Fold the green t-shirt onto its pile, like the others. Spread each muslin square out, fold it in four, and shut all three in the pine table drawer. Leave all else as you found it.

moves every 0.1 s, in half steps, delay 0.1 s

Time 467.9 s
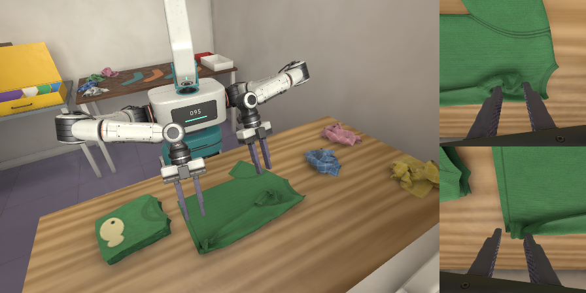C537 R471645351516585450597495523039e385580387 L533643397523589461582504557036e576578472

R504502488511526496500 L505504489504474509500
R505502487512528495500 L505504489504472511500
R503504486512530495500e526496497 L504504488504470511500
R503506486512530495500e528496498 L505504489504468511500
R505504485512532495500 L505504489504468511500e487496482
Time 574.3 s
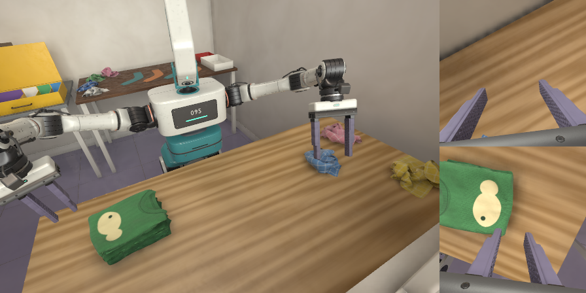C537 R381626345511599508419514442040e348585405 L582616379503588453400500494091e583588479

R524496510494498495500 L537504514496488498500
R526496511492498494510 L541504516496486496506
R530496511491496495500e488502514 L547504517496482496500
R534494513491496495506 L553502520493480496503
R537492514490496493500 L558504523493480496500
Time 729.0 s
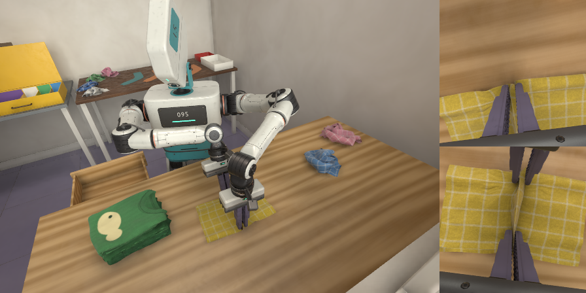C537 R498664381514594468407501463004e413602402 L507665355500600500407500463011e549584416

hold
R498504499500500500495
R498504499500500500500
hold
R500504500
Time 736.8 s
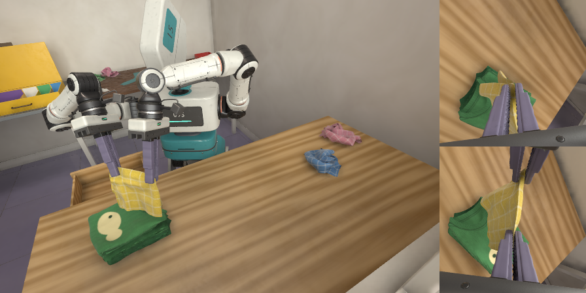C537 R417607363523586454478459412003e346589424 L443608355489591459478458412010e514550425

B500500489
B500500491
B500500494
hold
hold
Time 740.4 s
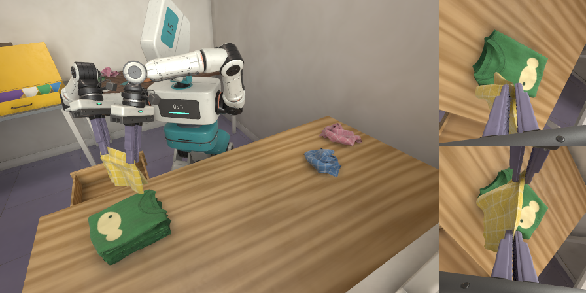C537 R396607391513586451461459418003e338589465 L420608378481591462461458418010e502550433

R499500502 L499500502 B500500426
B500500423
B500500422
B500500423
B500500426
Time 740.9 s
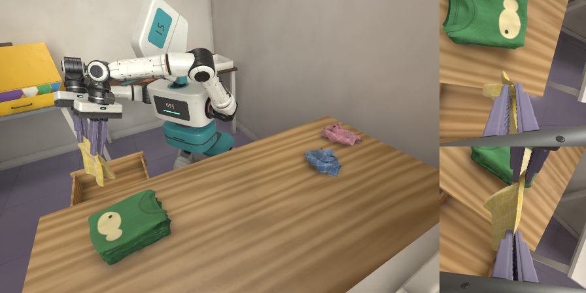C537 R365607412499586449440459432003e330589500 L385608393472591469440458432010e479550423

B500500430
B500500436
B500500443
B500500452
B500500461
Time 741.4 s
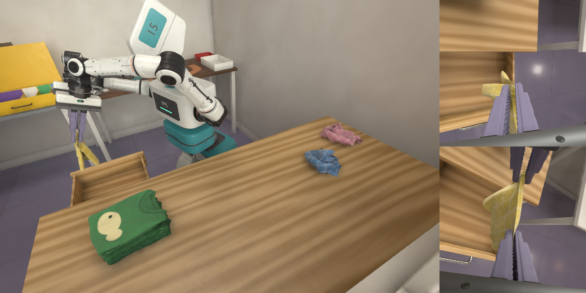C537 R343607439486586451424459449003e332589532 L358608415465591477425458450010e456550420

R501500498 L501500498 B500500471
B500500482
R502500496 L502500496
hold
hold
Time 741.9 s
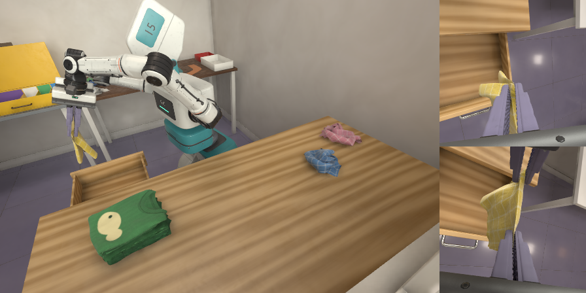C537 R337607449482586452420459457003e334589544 L349608425462591480420458457010e448550420

hold
hold
hold
hold
hold
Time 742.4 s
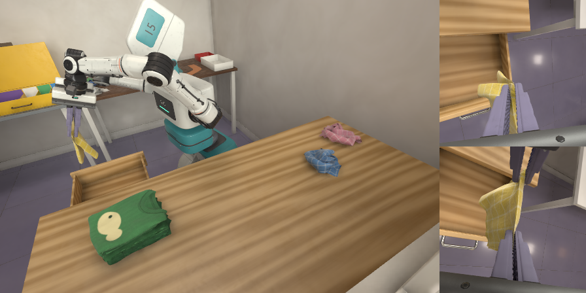C537 R337607449482586452420459456003e334589543 L349608424462591480420458457010e448550420

hold
hold
hold
hold
hold
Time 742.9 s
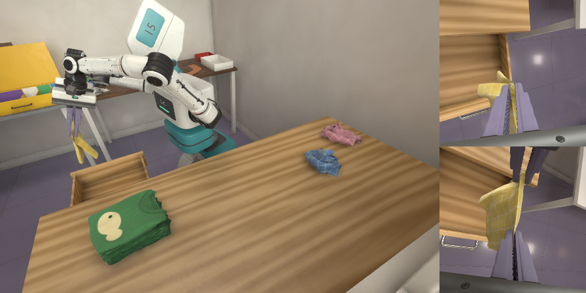C537 R337607449482586452420459456003e334589543 L349608424462591480420458457010e448550420

hold
hold
hold
hold
hold
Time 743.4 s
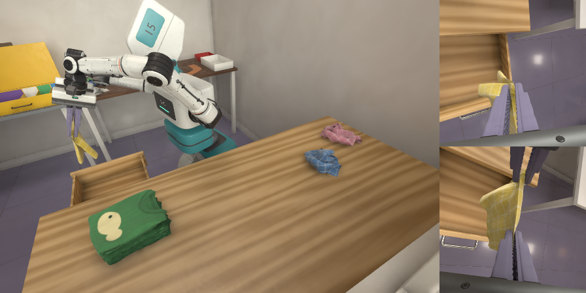C537 R337607449482586452420459456003e334589543 L349608424462591480420458457010e448550420

R496516489500502500500 L495516488498504499500
R493534478 L489534477496510498500
R490544470500504500500 L489544470498512499500
R490544470 L489546470498510499500
R491548473500504500500 L488548471496510498500
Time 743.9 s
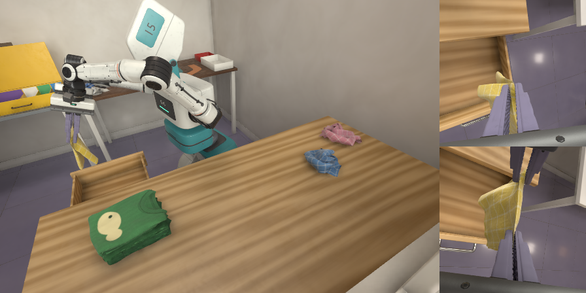C537 R336613445481586453419459458003e334591541 L348614420462591481418458462010e447553417

R490552475500504500500 L485552472496512498500
R489556474499504502500 L486556470496512500500
R490560475499504502500 L487558473496512500500
R489562477498504499500 L487562478496512498500
R490564479498504499500 L486566479498510499500
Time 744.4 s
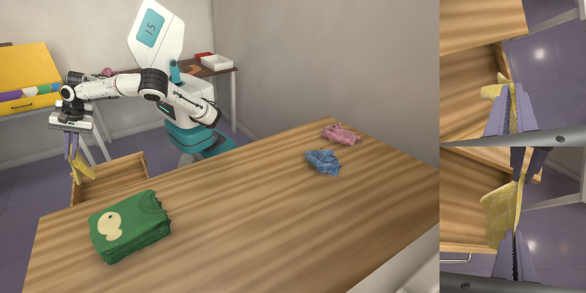C537 R333628438479586454418458461003e333598537 L344629412461590482413458473010e444560411

R489568481500504500500 L484570478498510499500
R488572483500504500500 L486572479496512500500
R488574485500504500500 L487574482496512500500
R493576487500504500500 L489574486496510498500
R503574495 L500574496498506499500e487536482
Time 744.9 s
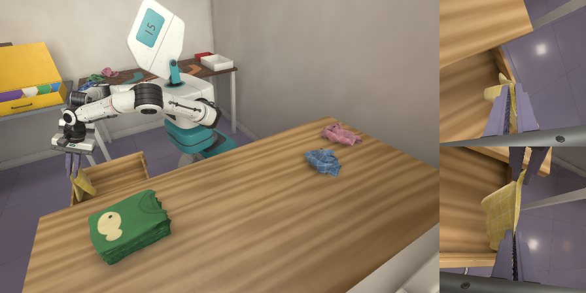C537 R330647433477586454416459464003e332607535 L340648407461590484411458484010e438569406

R513572505 L513572505e497532479
R535554515 L537556516500500500500e514522473
R554536525500500496500 L555536524502500496500e526506475
R562530529503500495500 L562530527503500495500
R560538528505500491500 L561534526505500491500
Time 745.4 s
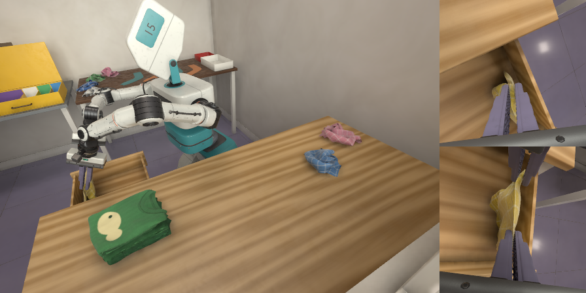C537 R337664435478586454416459465003e332615537 L347665409461591484410459487010e440575400

R555542524505500491500 L555542524504500488500
R551544524505500491500 L552544522503500490500e508522479
R547544522503500490500 L547546522505500491500e506528479
R542542519504500488500 L540544518505500491500e502520487
R525526513 L523526512
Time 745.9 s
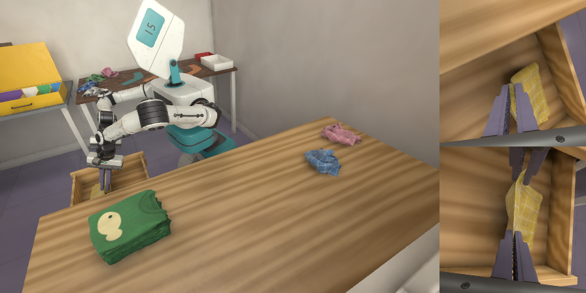C537 R352675441484589457413467463003e332621539 L361676416468594488407467486010e443578396

L509510505502500496500
L502500501501500498500
hold
hold
hold
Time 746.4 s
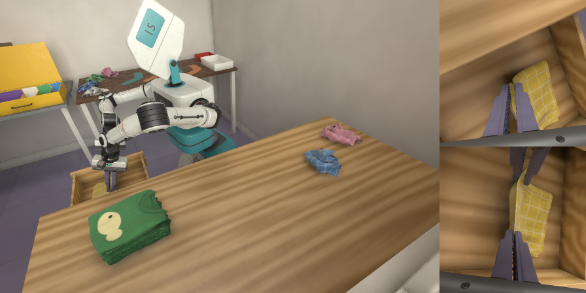C537 R355678443487590458412470463003e332622539 L365679417471595489406470485010e443579395

R515520505502500496500 L515520505501500498500
R531538514503500495500 L531538514503500495500e501520489
R537544516503500495500e503516499 L537544516503500495500e503532481
R535540515503500495500 L533540514503500495500e501530485
R529538513 L529538513e500532487
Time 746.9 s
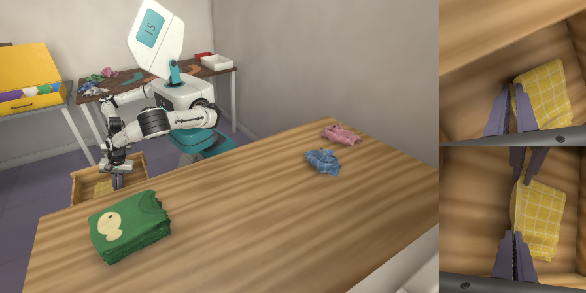C537 R361686446490591460411474463003e333625539 L371687420474596490405473485010e443583393

R526536511 L526536511501500498500e504536484
R515522505 L516522508e504526488
hold
hold
hold
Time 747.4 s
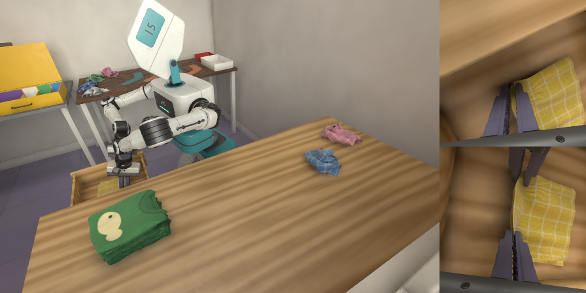C537 R365691447491591460411474463003e333629539 L375692422475596491405474485010e444589390

hold
hold
hold
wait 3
R500502504501500498515 L501500498500500500510
R504500504 L506498501500500500508
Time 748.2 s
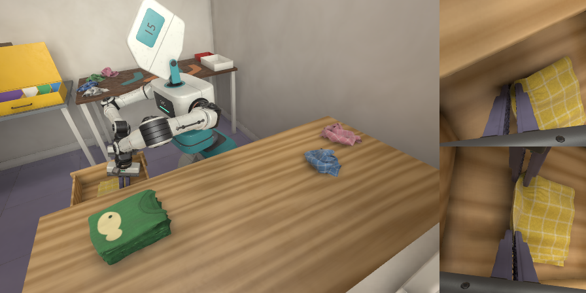C537 R365691447491591460411475463003e333629539 L375692422476597491405474485010e444589390

R510498507502500501527 L512496504500500500520
R515494510 L515492505
R517490506500500500521 L516490508500500500523
R519488507 L518490509
R520488510 L520488510500500500508
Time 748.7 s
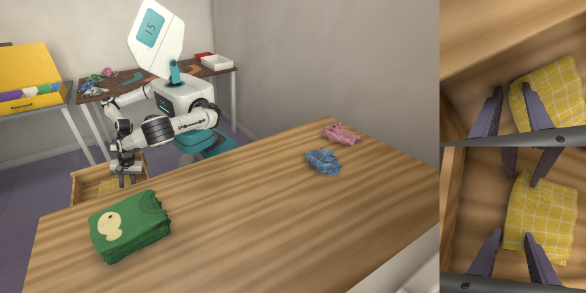C537 R369690449491591460411475462040e333629539 L379691423476597491405474485040e446588389

R522482509 L522482509
R522474509 L522474509
R519460507 L518460509
R512444506 L512444506
R505428503 L506428501e528458507
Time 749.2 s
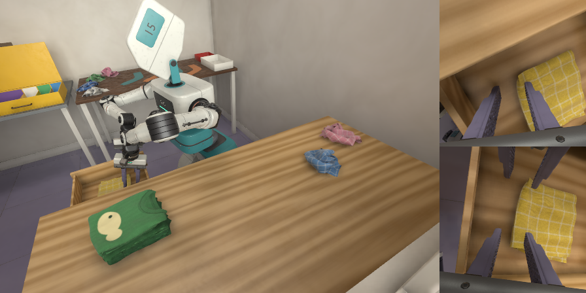C537 R374682451491591460411475463040e333626537 L384683426475596491405474485042e451584388

R498416499 L498416499
R489410495 L488410496
R484416492 L483416494
R488448494 L488448494
hold
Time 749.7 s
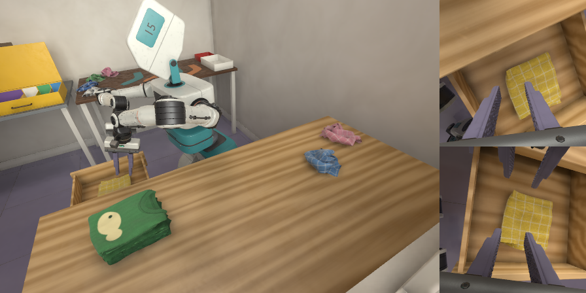C537 R372660451491591460411475462040e332614535 L382660425475596491405474485042e458574390

L500500500
hold
R500500500
hold
R498484499 L497484496
R493456496 L492452489
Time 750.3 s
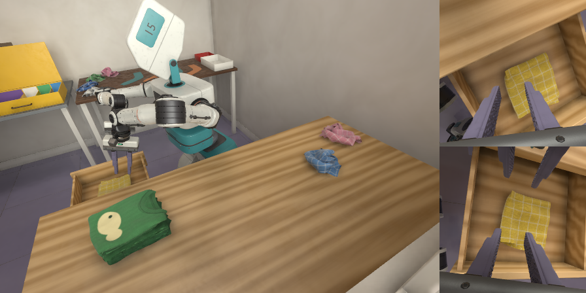C537 R372659451491591460411475462040e332613535 L382660425476597491405474485042e458573390

R488434494 L490428484
R485426495 L489422481
R483432494501502498500 L489430477496502498500
R482442491499504497500 L489442474492508498500
R478454491494506495500 L486454470487518498500e501484512
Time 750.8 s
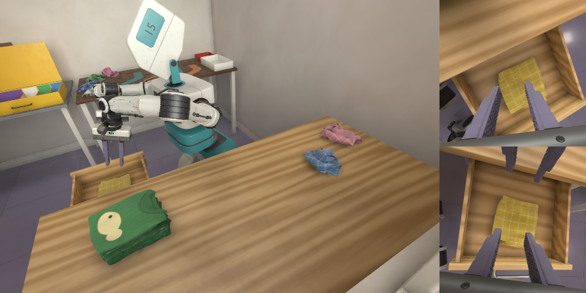C537 R369643449492591460410475463040e333605534 L380643420476597490404475486042e462569392

R474460494488510492500 L486462466483526498500e499484511
R470464498488514489500 L488464462479528496500
R467466503486516488500 L487464460478530495500
R461468510486516488500 L487468455478532495500
R457470514487516487500 L487472455477532497500
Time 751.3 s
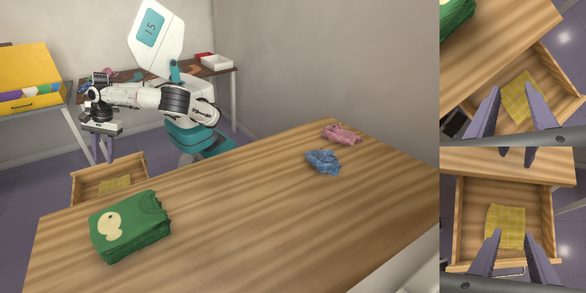C537 R361632448494588452405480475040e332604540 L376632411475595480403477512042e462566394

R453474519487514487500 L488474453477530497503
R450478524486514488500 L489476452478530495500
R448480527488514489500 L490480453479530496500
R450484528488514489500 L490482453479528498500
R449486530488514489500 L490486453481526497500
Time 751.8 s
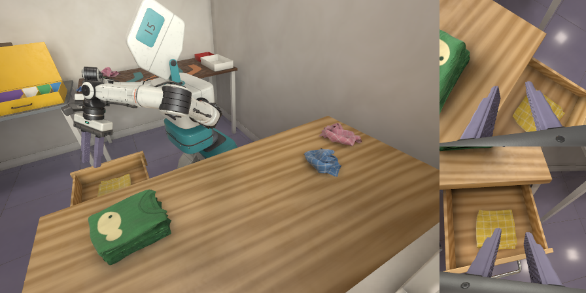C537 R348625454497581442401489490040e331607555 L373625398471591469411487544045e463566393

R448490532489514490500e510510561 L491490455481526497500
R448492532489512490500 L493494456483524498500
R451494531491510491500 L494496459483522498500
R464498522495508493500 L493496470487516498500
R484500510497504496500 L498500486
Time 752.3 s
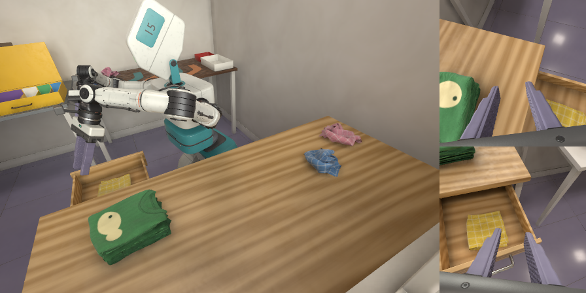C537 R335622463498575434400499502040e334611571 L371622386465585462424498565045e466568391

L500500496
L500500500500500500500
R500500500
hold
B500500502
B500500506
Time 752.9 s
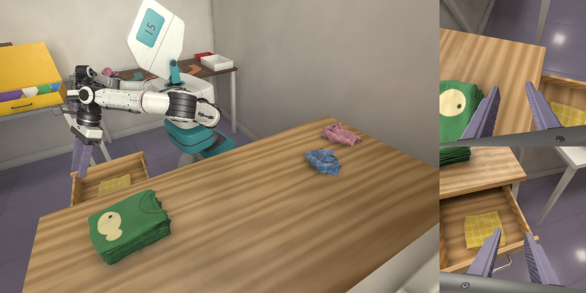C537 R332622464498574433400500504040e334611573 L370622384464585461426500568045e467569391

B500500512
B500500518
B500500524
R501500498 B500500530
L503500499 B500500536
